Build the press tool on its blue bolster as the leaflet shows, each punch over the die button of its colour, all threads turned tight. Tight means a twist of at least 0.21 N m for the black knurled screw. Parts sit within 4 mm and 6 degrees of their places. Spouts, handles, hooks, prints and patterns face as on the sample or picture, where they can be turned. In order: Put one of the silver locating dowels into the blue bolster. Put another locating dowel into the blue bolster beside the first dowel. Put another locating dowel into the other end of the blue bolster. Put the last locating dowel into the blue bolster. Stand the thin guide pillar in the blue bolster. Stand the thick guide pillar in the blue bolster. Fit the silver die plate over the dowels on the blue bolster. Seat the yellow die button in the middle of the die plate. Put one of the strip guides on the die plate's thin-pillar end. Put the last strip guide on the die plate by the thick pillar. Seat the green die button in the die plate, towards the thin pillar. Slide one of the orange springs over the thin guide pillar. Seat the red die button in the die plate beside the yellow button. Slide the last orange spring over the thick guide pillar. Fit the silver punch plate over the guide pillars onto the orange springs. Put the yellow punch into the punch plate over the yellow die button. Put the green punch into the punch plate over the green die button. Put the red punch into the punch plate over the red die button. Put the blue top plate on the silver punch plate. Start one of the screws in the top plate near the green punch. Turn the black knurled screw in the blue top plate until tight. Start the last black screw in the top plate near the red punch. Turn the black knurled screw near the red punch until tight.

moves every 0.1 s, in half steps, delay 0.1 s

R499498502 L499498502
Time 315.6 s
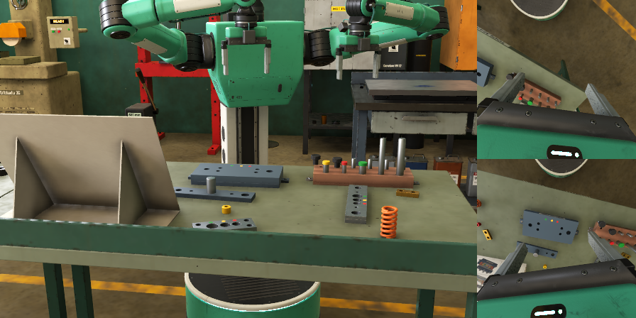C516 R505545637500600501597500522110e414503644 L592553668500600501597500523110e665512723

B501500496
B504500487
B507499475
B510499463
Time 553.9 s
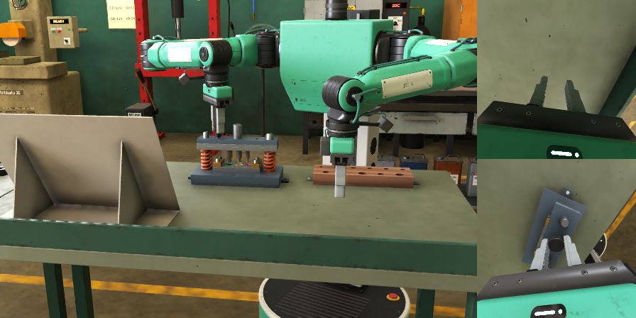C516 R484583620500600501470499595026e432533696 L555598526500600500483500401032e639531566

R499496502500604500500e500496497
R499496502500594500500
R499496502500574500500
R499496502500548500510
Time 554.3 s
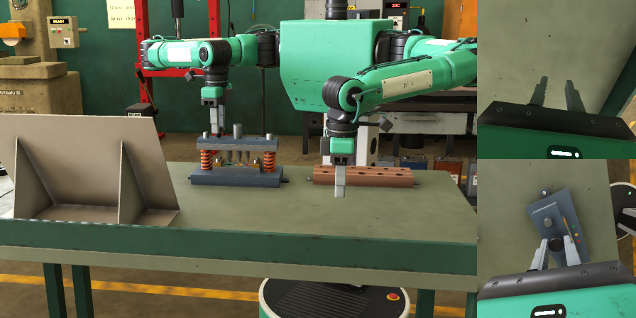C516 R484583620501600501545499590026e432533696 L555598526500600500483500401032e639530566

R500496503500522500508
hold
R500498503
R500498503500486500500
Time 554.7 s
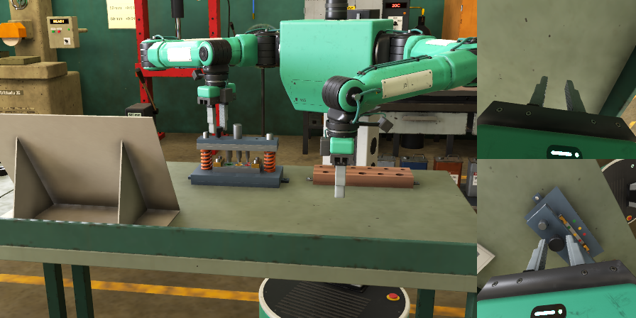C516 R484583620501600500563499577034e432533696 L555598526500600500483500401032e639530566

R500498503500464500500
R500500503500438500500
R502500501499412502500e501500496
R502498501499400502500
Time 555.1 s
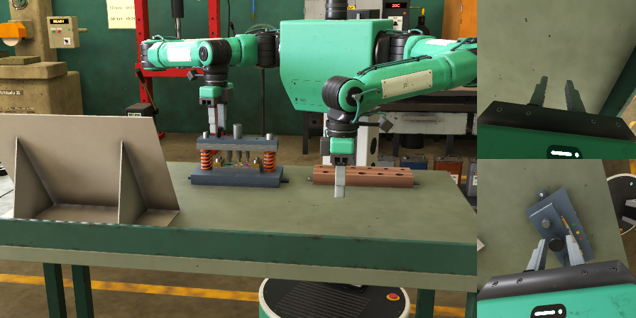C516 R484583620501600501541499591034e432533696 L555598526500600500483500401032e639531566

R500496503500396500500
R500498503500396500500
R500500503500396500500e500500497
R502498501500396500500
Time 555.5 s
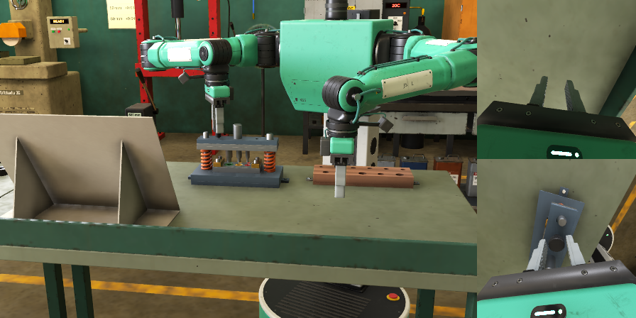C516 R484583620500600501464499593034e432533696 L555598526500600500483500401032e639531566

R502498501498396499500
R500498503498396499500
R500498503500396500500
R500498503499396502500e501496496
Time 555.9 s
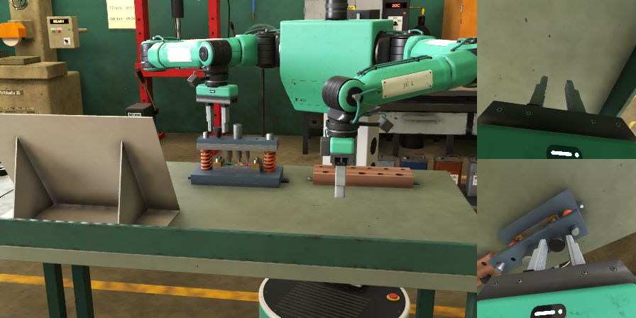C516 R484583620501600501408500540034e432534696 L555598526500600500483500401032e639531566

R502500501500396500500
R502498501500396500500
R500498503498396499500
R499498502498396499500
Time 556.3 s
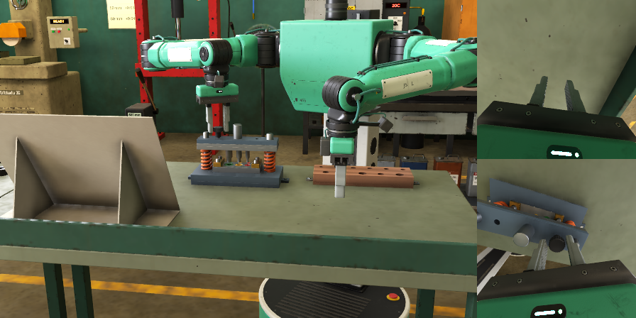C516 R485583620500600501408500462034e432533696 L555598526500600500483500401032e639531566

R499498502500396500500
R500498503500396500500e501494496
R502498501500396500500
R502498501500396500500
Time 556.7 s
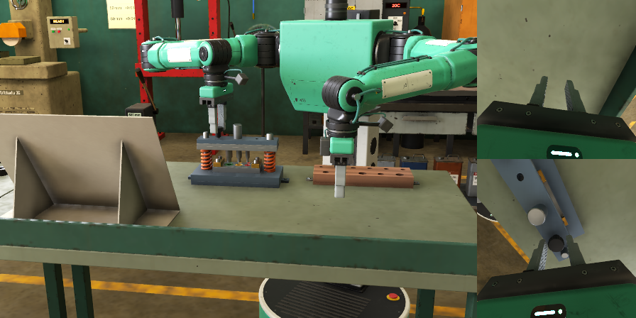C516 R484583620500600501463501407034e432534696 L555598526500600500483500401032e639531566

R500500503500396500500
R500500503498396499500
R500498503498396499500
R500498503499396502500
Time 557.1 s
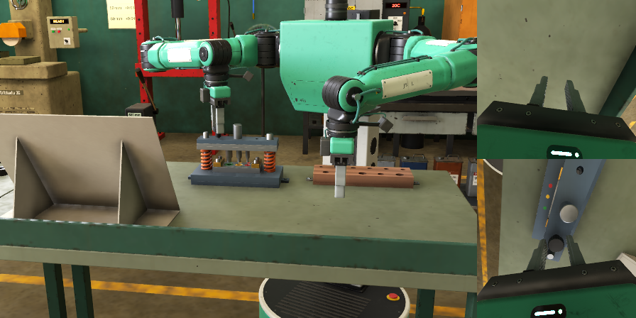C516 R484583620501600501541500409034e432534696 L555598526500600500483500401032e639531566

R500498503499396502500e501494496
R502498501500406500500
R500498503500426500500
R500498503500452500500
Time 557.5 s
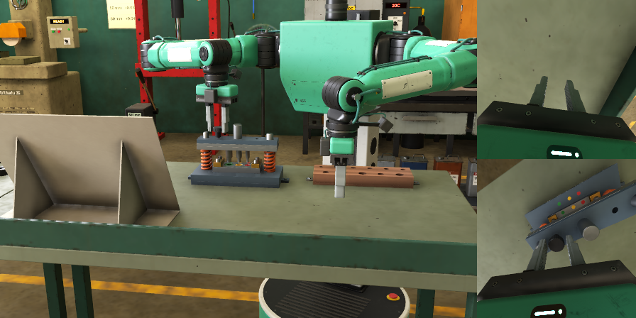C516 R484583620500600500593500463034e432534696 L555598526500600500483500401032e639531566

R500498503500480500500
hold
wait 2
R502498501500500500466
hold
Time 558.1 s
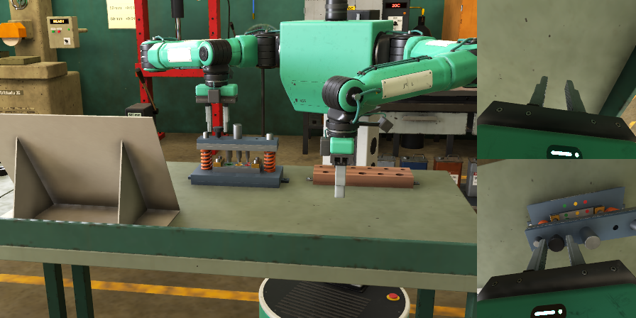C516 R484583620500600501599500483034e432534696 L555598526500600500483500401032e639531566

hold
hold
R500498503500504500500
R500498503500524500500
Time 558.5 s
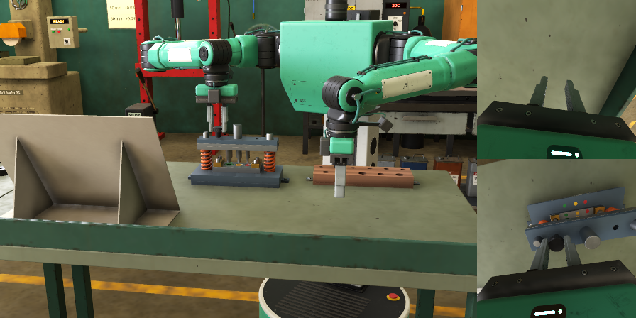C516 R484583620500600501599500483026e432534696 L555598526500600500483500401032e639531566

R500498503500550500500
R500498503500576500500
R500498503500594500500
R502498501500602500500
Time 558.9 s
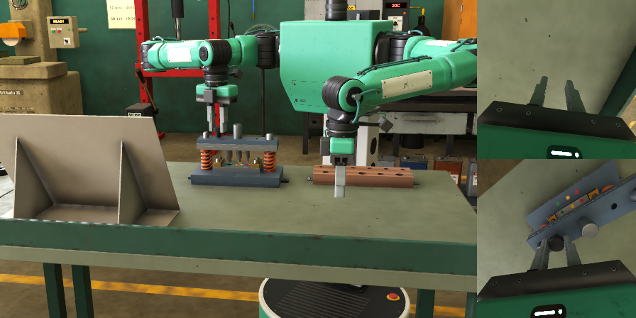C516 R484583620500600501581500442026e432534696 L555598526500600500483500401032e639531566

R502498501500604500500
R502498501500604500500e500494497
R502498501500604500500
R502498501500604500500
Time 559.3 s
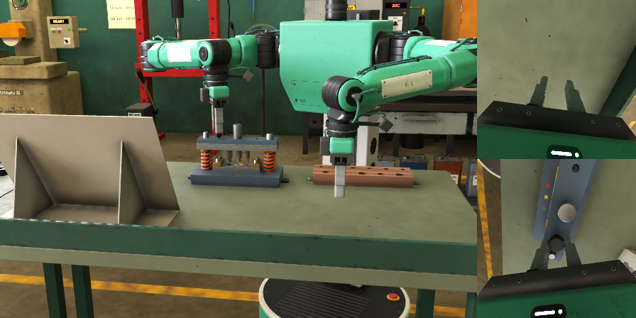C516 R484583620500600500516500401026e432534696 L555598526500600500483500401032e639531566

R502498501500604500500
R502498501500604500500
R502498501500604500500
R502498501500604500500
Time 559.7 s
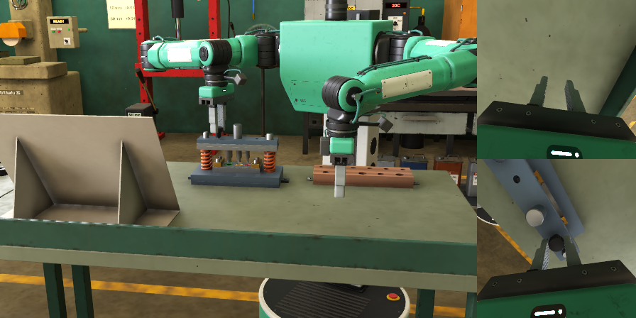C516 R484583620500600500440500420026e432534696 L555598526500600500483500401032e639531566

R502498501500604500500e501494496
R502498501500604500500
R502498501500604500500
R502498501500604500500
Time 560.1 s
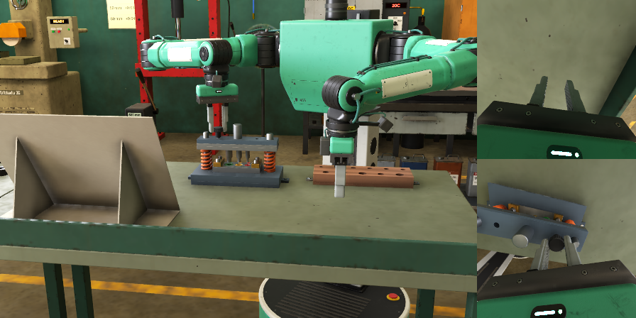C516 R484583620500600500401500487026e432533696 L555598526500600500483500401032e639531566

R500498500500604500500
R500498500500604500500
R500498500500606500500e500498497
R500498500500604500500
